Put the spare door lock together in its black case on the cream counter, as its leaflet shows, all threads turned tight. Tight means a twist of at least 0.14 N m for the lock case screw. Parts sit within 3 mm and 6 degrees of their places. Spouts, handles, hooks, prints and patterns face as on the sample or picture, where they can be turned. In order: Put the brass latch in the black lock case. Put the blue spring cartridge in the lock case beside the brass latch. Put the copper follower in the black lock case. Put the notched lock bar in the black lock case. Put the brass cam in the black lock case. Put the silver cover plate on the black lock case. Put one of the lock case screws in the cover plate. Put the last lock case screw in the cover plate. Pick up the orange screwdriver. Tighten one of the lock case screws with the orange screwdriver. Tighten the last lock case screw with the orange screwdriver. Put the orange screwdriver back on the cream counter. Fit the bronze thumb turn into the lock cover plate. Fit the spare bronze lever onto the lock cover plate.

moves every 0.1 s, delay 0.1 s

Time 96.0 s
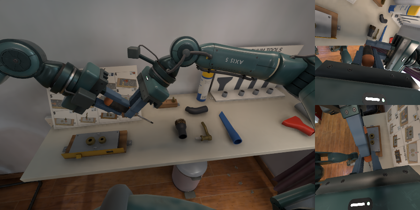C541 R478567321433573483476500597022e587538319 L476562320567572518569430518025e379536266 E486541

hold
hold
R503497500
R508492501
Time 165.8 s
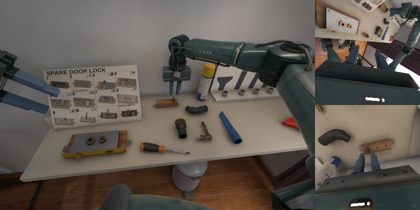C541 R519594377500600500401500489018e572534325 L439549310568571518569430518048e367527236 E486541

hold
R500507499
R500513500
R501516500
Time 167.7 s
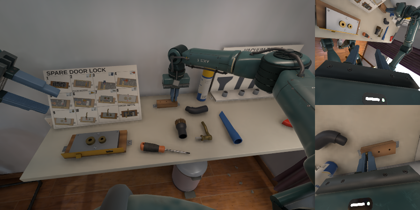C541 R519602377500600500401500490005e572538325 L439549310568571518569430518048e367527236 E486541

R500479500 L497496492498500507500
R499467499e500480499 L494492488497500512500
R496462496e500479498 L492490484496499515500
R485459488 L491489482495499518500
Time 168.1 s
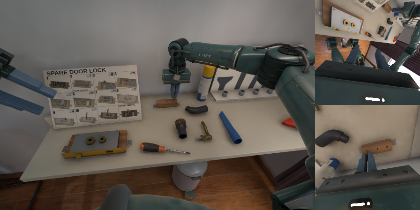C541 R519595377500600500400500490005e572534325 L438548308561577516575437519048e367525236 E486541

R475464479 L490489481495500518500
R467470472 L490488481495500518500
R463476468 L490488480495500519500
R461481467 L490488480495500519500
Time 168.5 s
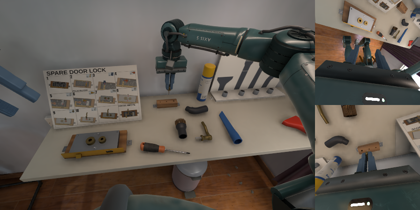C541 R510580370500600500400500490005e570527324 L434543300539591511588459524048e369518237 E486541

R461484467 L490487481494500518500
R459487466 L490487481495500518500e509479504
R458488465 L491488482495500517500e509480503
R459491465 L493491486496500512500
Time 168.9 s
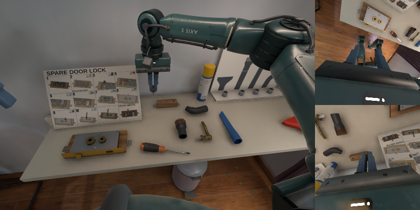C541 R493573356500600500400500490005e561522325 L430538291513599504596486526048e373510239 E486541

R459492465 L496494491497500508500
R459494465e468491497 L498497496499500504500
R459496465e466493496
R458501466e464497495
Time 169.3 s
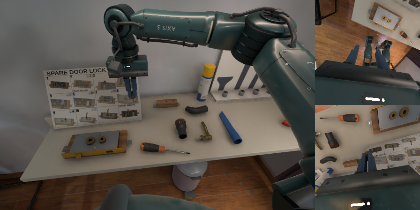C541 R476569341500600500400500490005e549519324 L428535287500600500597500526048e375506240 E486541

R458507466e463501494
R462516468e465503493 L500500500
R466525470500499500500
R474535478
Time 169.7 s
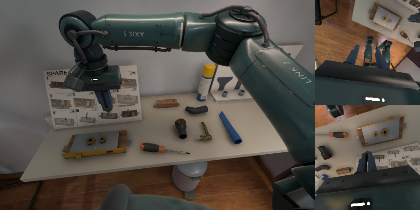C541 R459572327500600500400500490005e533519322 L428535287500600500597500526048e375506240 E486541

R482540486
R492536493
R497525497500500501500
R500512500
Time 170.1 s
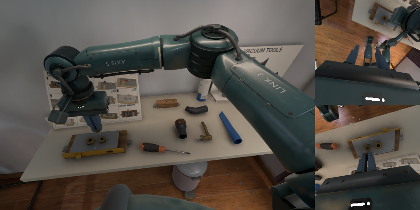C541 R451587320501600500401501489005e525526321 L428535287500600500597500526048e375506240 E486541

R500504501
hold
hold
R500505500
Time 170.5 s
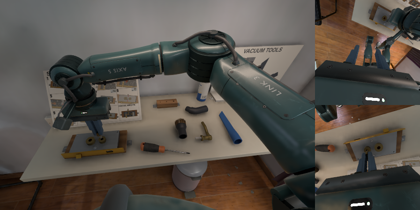C541 R451591320500600500401500489005e525527321 L428535287500600500597500526048e375506240 E486541

R500510500500501499500
R500513500
R500512500
R500511500
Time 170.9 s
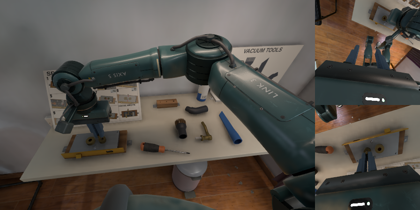C541 R451595320501600500400501490005e524529321 L428535287500600500597500526048e375506240 E486541

R499510500
R500510500
R500514500
R501515499
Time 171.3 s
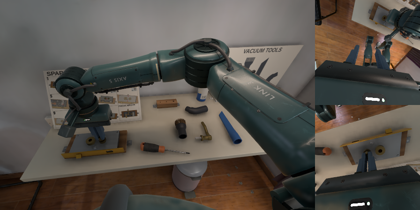C541 R451598321501600501400501490005e524531321 L428535287500600500597500526048e375506240 E486541

R501516499499500500500
R501520499
R502524499
hold
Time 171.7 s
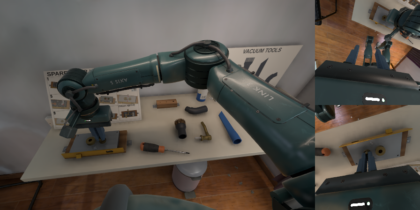C541 R450599321500600500400500490005e524532322 L427535287500600500597500526048e374507241 E486541

hold
R501518499
R501512499499499499500
R501506499
R500502500
